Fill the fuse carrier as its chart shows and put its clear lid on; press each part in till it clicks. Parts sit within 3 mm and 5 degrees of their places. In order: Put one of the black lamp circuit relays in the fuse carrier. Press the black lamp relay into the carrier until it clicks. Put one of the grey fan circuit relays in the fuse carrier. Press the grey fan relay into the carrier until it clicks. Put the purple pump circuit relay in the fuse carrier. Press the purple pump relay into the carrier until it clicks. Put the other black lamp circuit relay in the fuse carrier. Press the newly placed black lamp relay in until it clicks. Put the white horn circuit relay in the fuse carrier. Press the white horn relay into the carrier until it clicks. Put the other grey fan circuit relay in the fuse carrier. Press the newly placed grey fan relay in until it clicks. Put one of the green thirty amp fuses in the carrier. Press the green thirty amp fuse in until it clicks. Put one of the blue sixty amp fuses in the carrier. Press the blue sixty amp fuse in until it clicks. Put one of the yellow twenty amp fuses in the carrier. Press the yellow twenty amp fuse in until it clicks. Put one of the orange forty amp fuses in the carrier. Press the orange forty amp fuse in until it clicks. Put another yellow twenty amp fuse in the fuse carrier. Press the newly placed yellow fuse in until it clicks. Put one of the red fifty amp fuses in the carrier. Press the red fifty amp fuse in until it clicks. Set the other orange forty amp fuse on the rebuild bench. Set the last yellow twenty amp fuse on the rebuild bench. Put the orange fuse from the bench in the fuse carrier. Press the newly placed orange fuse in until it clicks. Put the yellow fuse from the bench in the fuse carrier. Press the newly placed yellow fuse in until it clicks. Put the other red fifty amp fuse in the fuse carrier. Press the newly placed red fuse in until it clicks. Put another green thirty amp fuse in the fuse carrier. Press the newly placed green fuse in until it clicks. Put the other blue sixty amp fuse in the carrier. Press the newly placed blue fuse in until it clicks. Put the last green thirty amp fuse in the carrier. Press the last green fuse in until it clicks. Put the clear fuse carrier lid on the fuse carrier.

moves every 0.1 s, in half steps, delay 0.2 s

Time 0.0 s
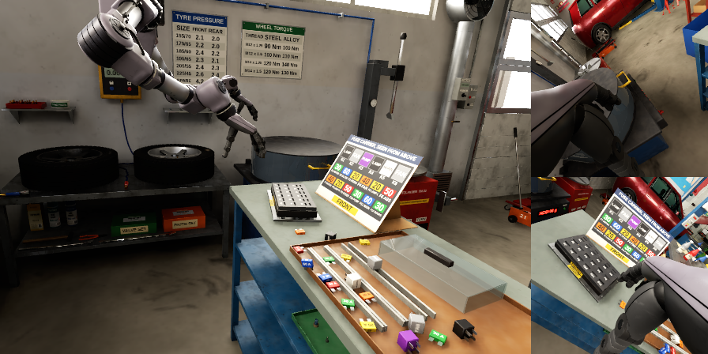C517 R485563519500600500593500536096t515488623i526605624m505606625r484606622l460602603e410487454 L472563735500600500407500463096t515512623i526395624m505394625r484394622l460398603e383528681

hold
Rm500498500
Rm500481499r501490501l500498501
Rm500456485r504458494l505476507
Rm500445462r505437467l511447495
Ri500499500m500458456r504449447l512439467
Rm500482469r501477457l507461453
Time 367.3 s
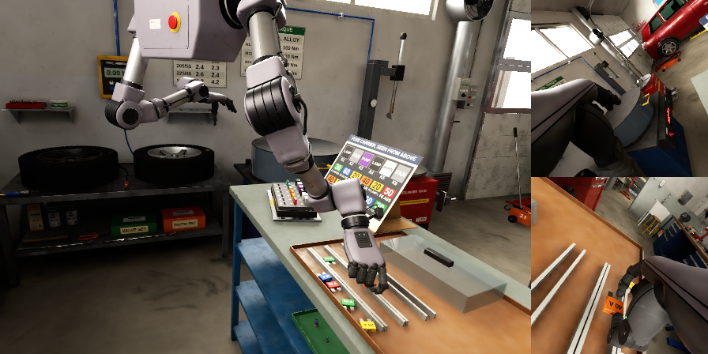C517 R567615419501600498524498403014t515526608i522565610m505544563r488543555l472539551e507515413 L455548628524588542437546438096t515512623i526395624m505394625r484394622l460398603e385537528

R511480551501464508500
R512480555503464508500
R512480557503462506500
R511482559503462506500
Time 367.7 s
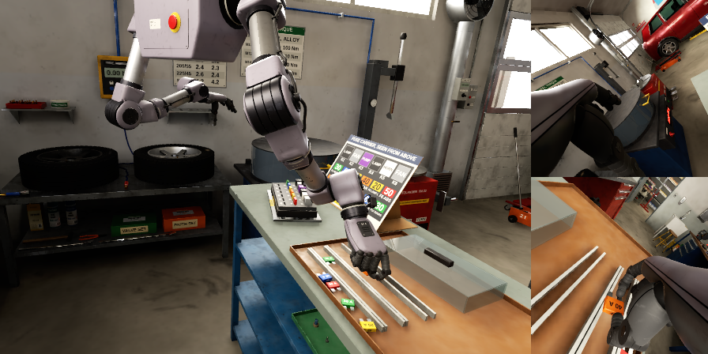C517 R569611428497600499544500410014t515526608i522565610m505544563r488543555l472539551e506514413 L455548628523588542437546438096t515512623i526395624m505394625r484394622l460398603e385537528

R511484561505462505500
R511486563505462505500
R511488563505462505500
R509490565505464503500
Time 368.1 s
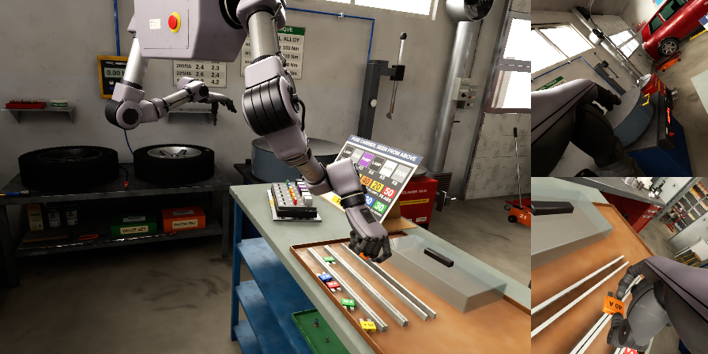C517 R571608440493600500566505425014t515526608i522565610m505544563r488543555l472539551e506514413 L455548628523588542437546438096t515512623i526395624m505394625r484394622l460398603e385537528

R509492565505464503500
R508496566505464503500
R510498569507462503500
R510498571507462503500
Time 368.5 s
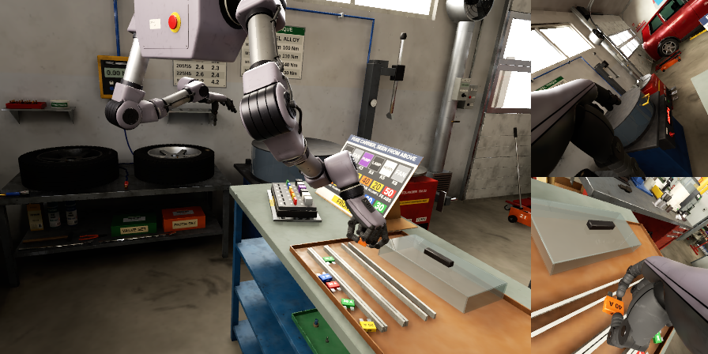C517 R573606453489599500583509445014t515526608i522565610m505544563r488543555l472539551e505517416 L455548628523588542437546438096t515512623i526395624m505394625r484394622l460398603e385537528

R510498569506462501500
R508500572506462501500
R508502572506464499500
R508502572504464499500
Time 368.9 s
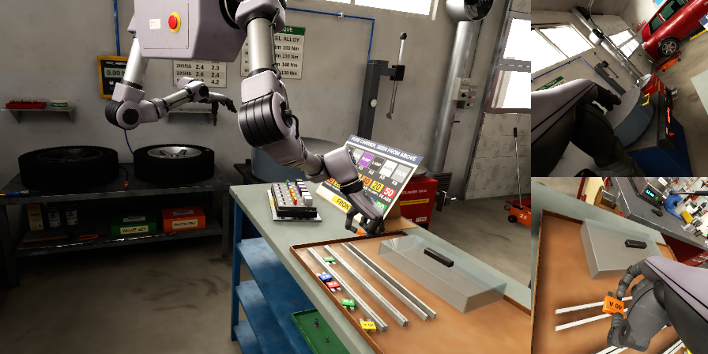C517 R575605468488599501595512470014t515526608i522565610m505544563r488543555l472539551e503522421 L455548628523588542437546438096t515512623i526395624m505394625r484394622l460398603e385537528

R508502572504462499500
R506504572506462499500
R507506574506462497500
R507506574505462495500
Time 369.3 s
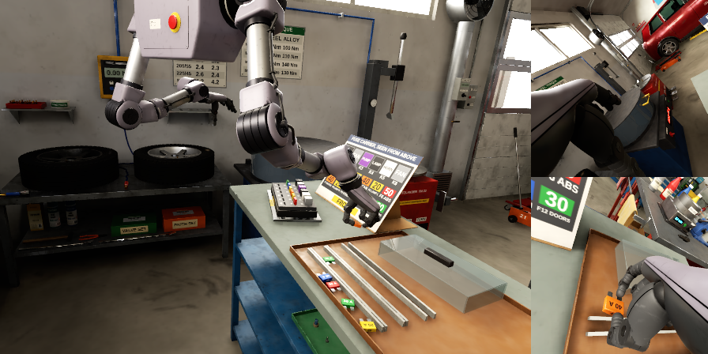C517 R577606483488599500599512496014t515526608i522565610m505544563r488543555l472539551e502528428 L455548628523588542437546438096t515512623i526395624m505394625r484394622l460398603e385537528

R509508574505464495500
R506510572503464495500
R504512572503464493500
R504512572505464493500
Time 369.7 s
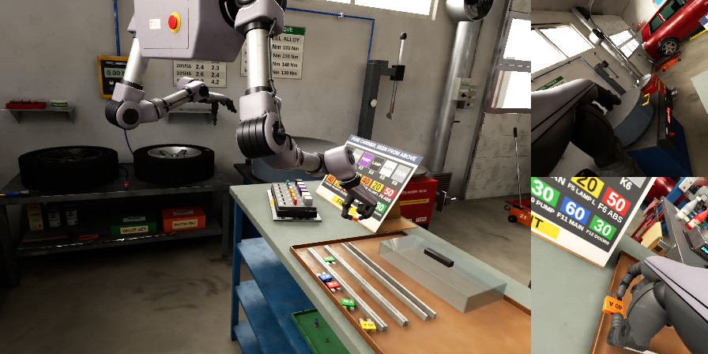C517 R578608498490600500597509522014t515526608i522565610m505544563r488543555l472539551e501533437 L455548628523588542437546438096t515512623i526395624m505394625r484394622l460398603e385537528

R504516572505462493500
R505518574505464491500
R505518574503464490500
R504520570503468490500
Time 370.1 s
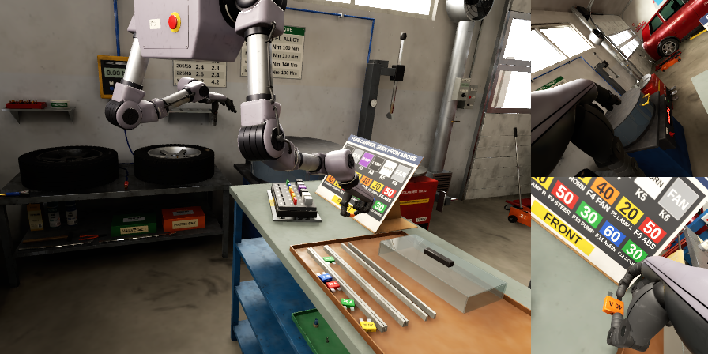C517 R579611512495600501588504547014t515526608i522565610m505544563r488543555l472539551e502538448 L455548628523588542437546438096t515512623i526395624m505394625r484394622l460398603e385537528

R503522560503472492500
R501532536501482494500
R500544514
R500546500
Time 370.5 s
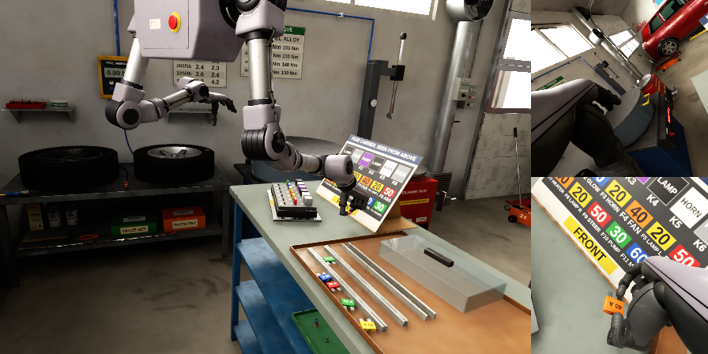C517 R580615526501600502576498565014t515526608i522565610m505544563r488543555l472539551e502541459 L455548628523588542437546438096t515512623i526395624m505394625r484394622l460398603e385537528

R500540498
R500530498
R500520500
R500510500
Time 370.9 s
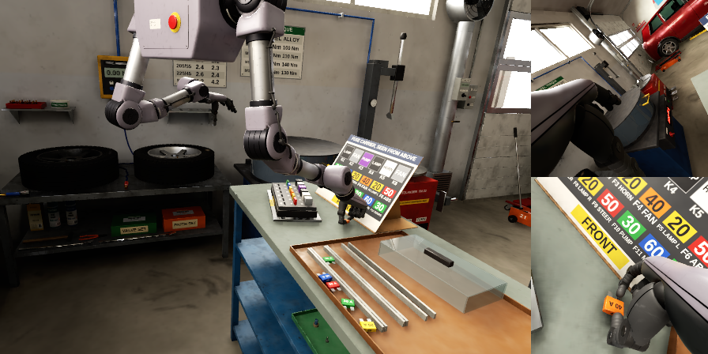C517 R580624526502600502575497566014t515526608i522565610m505544563r488543555l472539551e504542464 L455548628523588542437546438096t515512623i526395624m505394625r484394622l460398603e385537528

hold
hold
Rl500501500
Rt501502500i500496498m500500503r500499502l500500502
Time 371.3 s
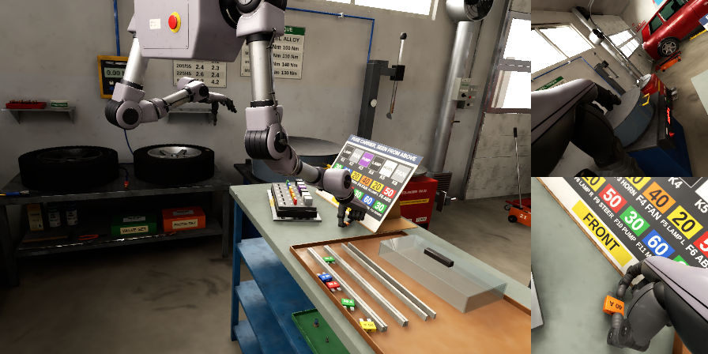C517 R580626526502600502575497566014t515526608i522565610m505544563r488543555l472539551e504542465 L455548628524588542437546438096t515512623i526395624m505394625r484394622l460398603e385537528

Rt501497501i501504499m500499507r500499505l500499504
Rt501495499i501509499m500500508r500498509l500500506
Rt501494500i501510500m500500506r500498508l501498506
Rt500494500i501510500m500500506r500499505l500499504
Rr500500502l500499503
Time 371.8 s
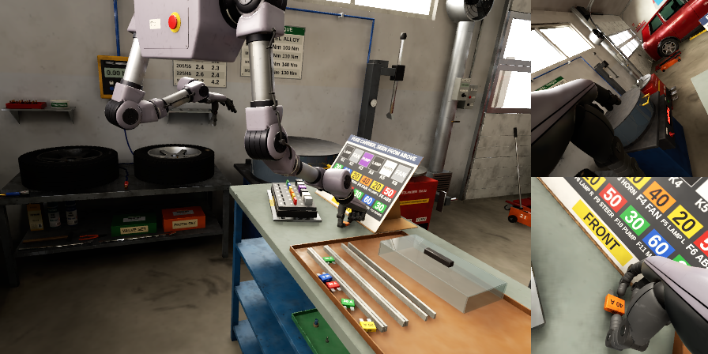C517 R580626526502600502575497566020t516522608i523570609m505544570r489541562l473539556e504542465 L455548628523588542437546438096t515512623i526395624m505394625r484394622l460398603e385537528

Ri501504500m500500502r500500501
R500498502i500500501
R500490502i500498500
R500480500i500497500
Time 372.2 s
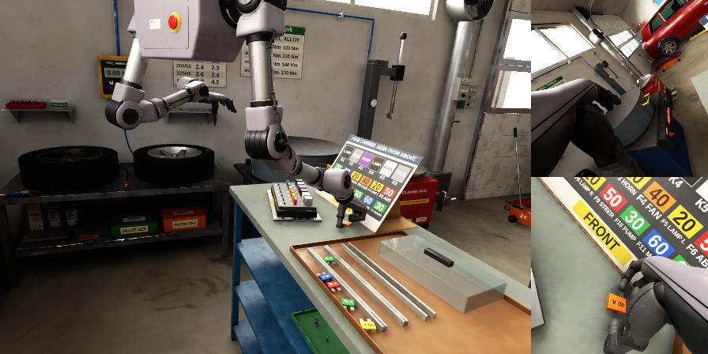C517 R580626526502600502575497566029t516517608i524578609m505544574r489540566l473538560e504542465 L455548628523588542437546438096t515512623i526395624m505394625r484394622l460398603e385537528

R500468498
R501458494500502502500
R500458472501512506500
R498460442499524510500
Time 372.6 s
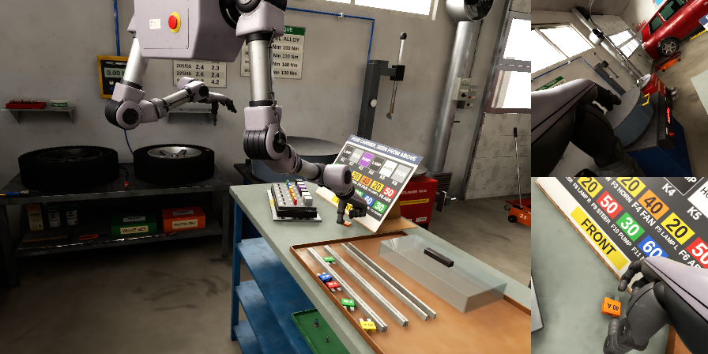C517 R580621526502600502575497566028t516517608i523575609m505544574r489540566l473538560e503542464 L455548628524588542437546438096t515512623i526395624m505394625r484394622l460398603e385537528

R494462414496536515500
R492458400494544517500
R490460386492550517500
R490464376490554518500
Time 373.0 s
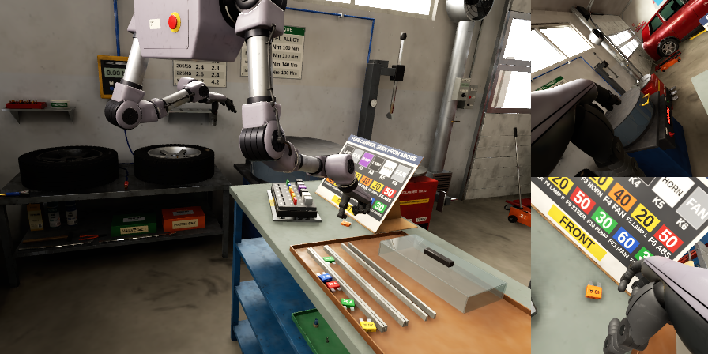C517 R579612513494600501586504550028t516517608i523575609m505544574r489540566l473538560e502539452 L455548628524588542437546438096t515512623i526395624m505394625r484394622l460398603e385537528

R487474370488558516500
R487482370488558514500
R485492369486558512500
R487496369483556509500
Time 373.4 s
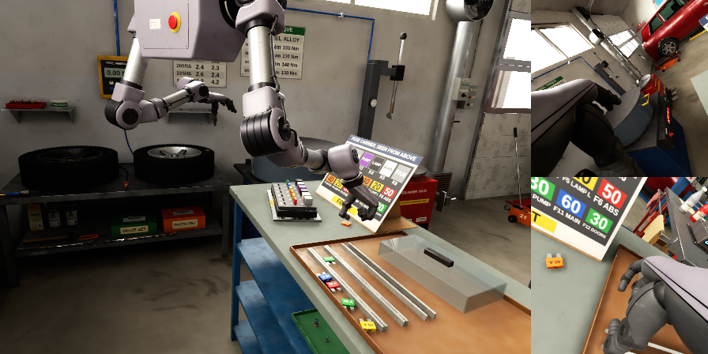C517 R576605488483599499598517513028t516517608i523575609m505544574r489540566l473538560e504531433 L455548628524588542437546438096t515512623i526395624m505394625r484394622l460398603e385537528

R484500365483560507500
R483502367482558505500
R481504367480560503500
R479504368480560501500
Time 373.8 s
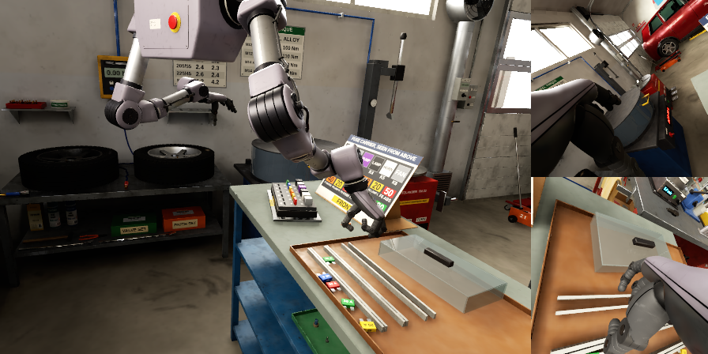C517 R573605461477597498593522471028t516517608i523575609m505544574r489540566l473538560e508518417 L455548628524588542437546438096t515512623i526395624m505394625r484394622l460398603e385537528

R476508366479562497500
R475512370479562495500
R473522371479566493500
R473528373481566493500
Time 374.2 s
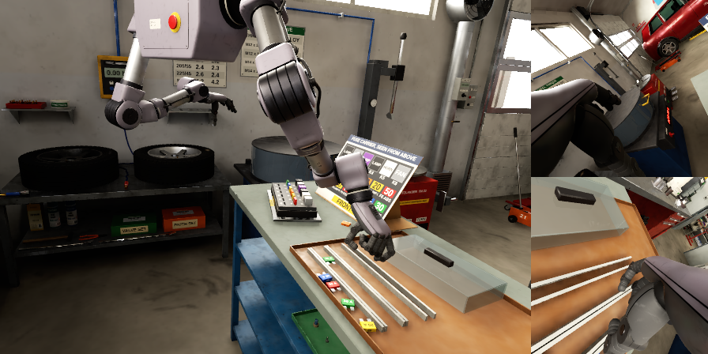C517 R568606434476597495572514432028t516517608i523575609m505544574r489540566l473538560e512507408 L455548628524588542437546438096t515512623i526395624m505394625r484394622l460398603e385537528

R473534381484564490500
R472536393486560488500
R473536411488554488500
R480530430490542489500
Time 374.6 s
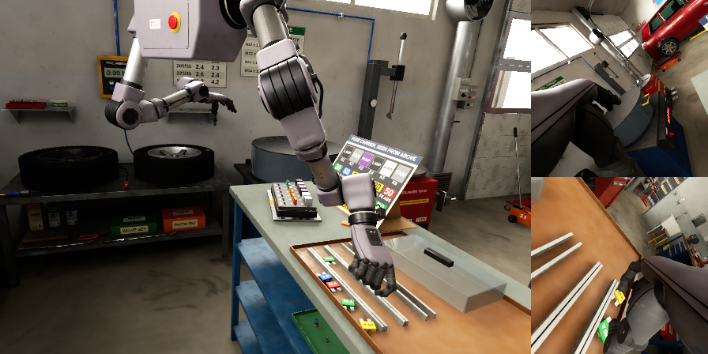C517 R563611409480598494534501406028t516517608i523575609m505544574r489540566l473538560e513505407 L455548628524588542437546438096t515512623i526395624m505394625r484394622l460398603e385537528

R488518459495524493500
R496506486498510498500
hold
hold
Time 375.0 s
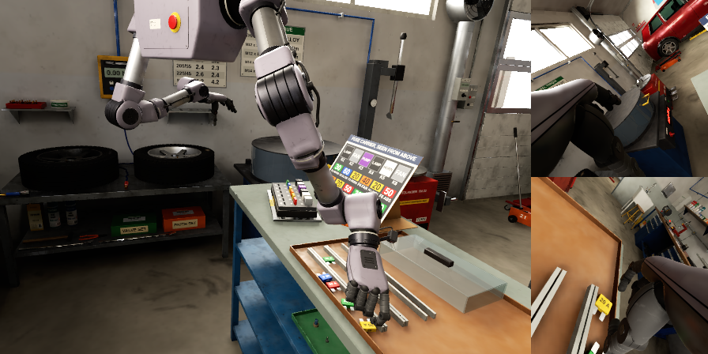C517 R560617396484599493510495401028t516517608i523575609m505544574r489540566l473538560e512509409 L455548628523588542437546438096t515512623i526395624m505394625r484394622l460398603e385537528

hold
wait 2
R498500502
hold
hold
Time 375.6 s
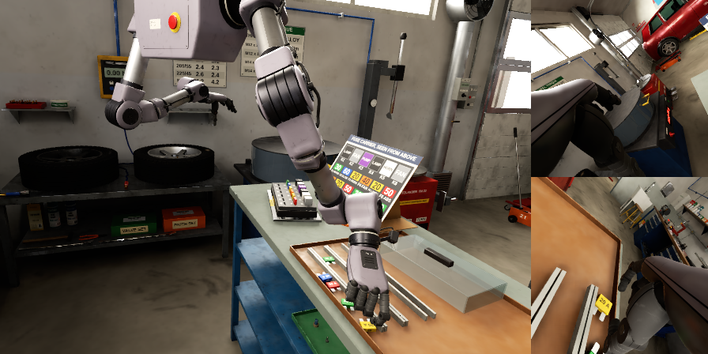C517 R560616397484598493509495401028t516517608i523575609m505544574r489540566l473538560e512509410 L455548628524588542437546438096t515512623i526395624m505394625r484394622l460398603e385537528

hold
R500514498500498500500t500502500i500498500
R499526496t500503500l500500499
R500530498500498498500t500506499i500496499m500500498r500500498l500500498
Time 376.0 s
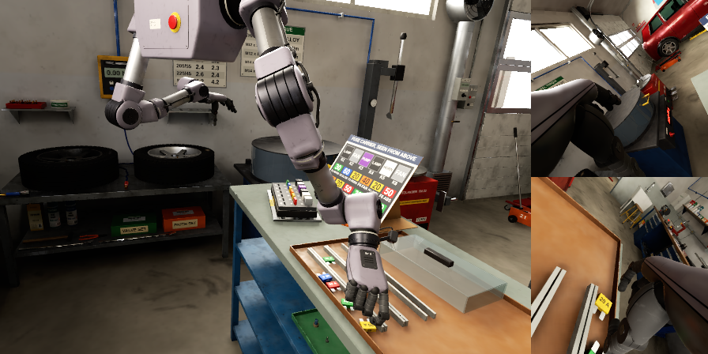C517 R560617397484598493509495401028t516517608i523575609m505544574r489540566l473538560e512509410 L455548628524588542437546438096t515512623i526395624m505394625r484394622l460398603e385537528

R502528498t500501500i500499500m500499500r500500501l500499500
R500522498m500500501r500500501l500500501
R498518498i500501501m500500501r500500501l500500501
R500514498
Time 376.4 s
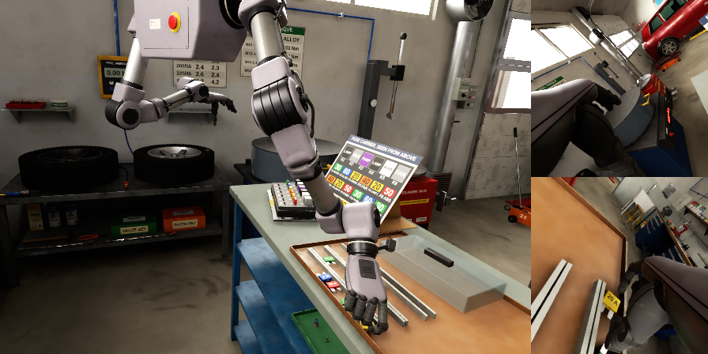C517 R560623396484599493510494401022t516521608i523572609m505543573r489540566l473537559e510515414 L455548628523588542437546438096t515512623i526395624m505394625r484394622l460398603e385537528

R500510500
R500506500
hold
Ri500501500
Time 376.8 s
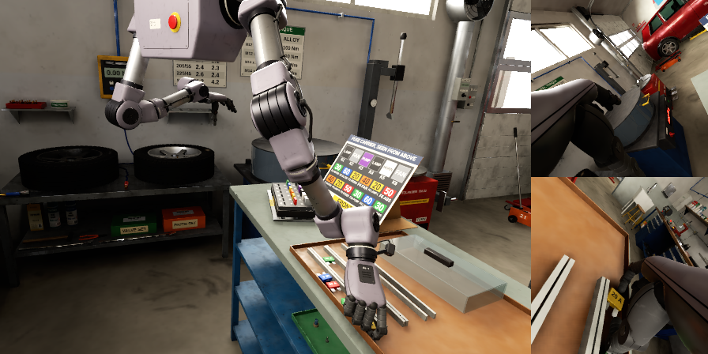C517 R560625396485599493511494401024t515520607i523573610m505544574r489540566l473538560e510517416 L455548628524588542437546438096t515512623i526395624m505394625r484394622l460398603e385537528

Rt501499501
Rt501502501i500499500
Rt501505501i500496500
hold
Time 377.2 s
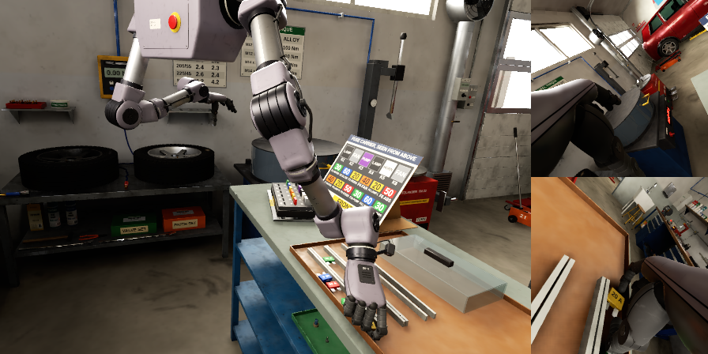C517 R560625396485599493511495401024t515520607i523573609m505544574r489540566l473538560e510517416 L455548628524588542437546438096t515512623i526395624m505394625r484394622l460398603e385537528

Ri500495500
Ri499496501
Ri499496501
Rt501499501i499495500
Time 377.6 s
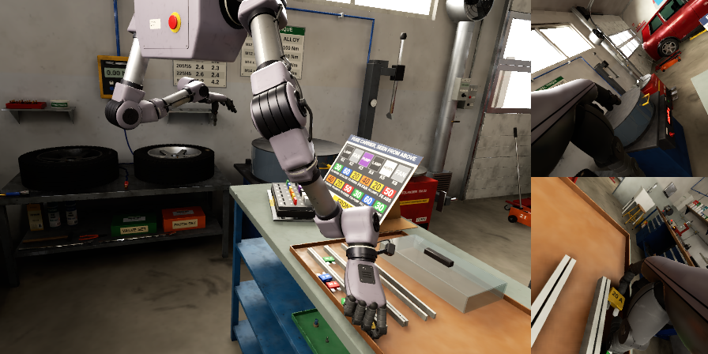C517 R560625396485599493511495401021t514521608i523569609m505544574r489540566l473538560e510517416 L455548628524588542437546438096t515512623i526395624m505394625r484394622l460398603e385537528

Rt501501500i500499499
Rt502504499i500497498m500500498r500500498l500500498
Rt502507499i500496498m500500497r500500497
Ri500495498m500500497r500500497l500500497
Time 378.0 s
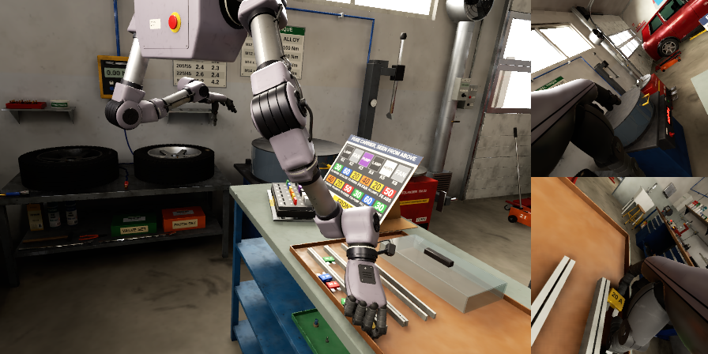C517 R560625396485599493511495401019t514521608i523566609m505544574r489540566l473538560e510517416 L455548628524588542437546438096t515512623i526395624m505394625r484394622l460398603e385537528

Rm500500497r500500497
Rt501503500i500497500m500500497r500500497l500500498
R498500500t501504500i500497500m500500497r500500497l500500498
R498494500i499496500m500500497r500500497l500500498
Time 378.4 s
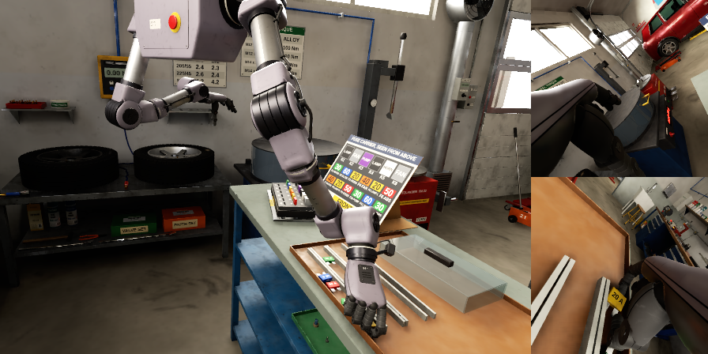C517 R560625396485599493511494401016t515524607i523565608m505544570r489540562l473538556e510517416 L455548628524588542437546438096t515512623i526395624m505394625r484394622l460398603e385537528

R498484500t501506499i499494499m500500497r500501497l500500498
R500472500
R502460498t501507498i499493498m500500497r500501498l500501498
R502454500
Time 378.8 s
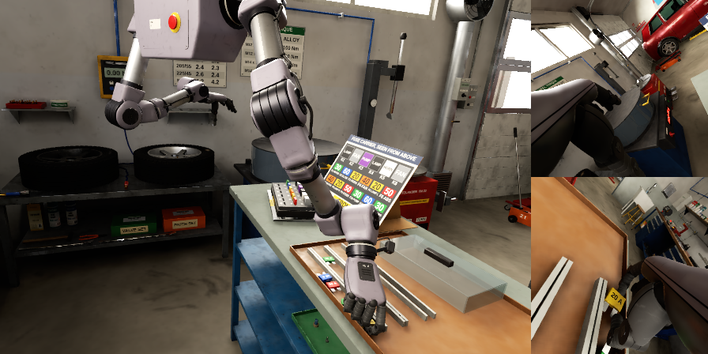C517 R559622396485599493511494401015t515525609i522564609m505544566r488541558l473538554e510516415 L455548628523588542437546438096t515512623i526395624m505394625r484394622l460398603e385537528

R500468500
R500488500t502508497m500501498r500501499l500501499
hold
hold
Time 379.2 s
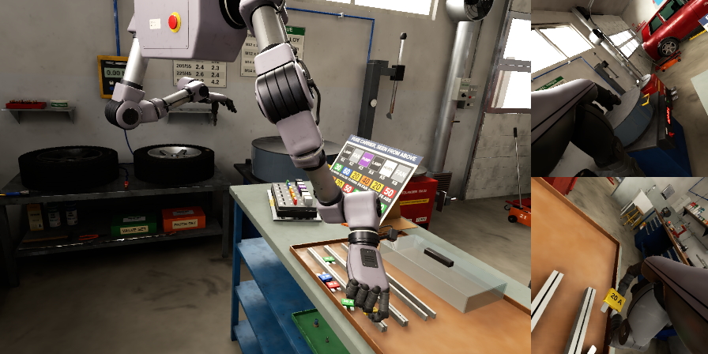C517 R560615396485599493511494401015t514524609i522564609m505544564r488541557l473539552e512508409 L455548628524588542437546438096t515512623i526395624m505394625r484394622l460398603e385537528

R499496510503490506500
R501490522504478512500
R502486530506470513500
R503486532506468515500
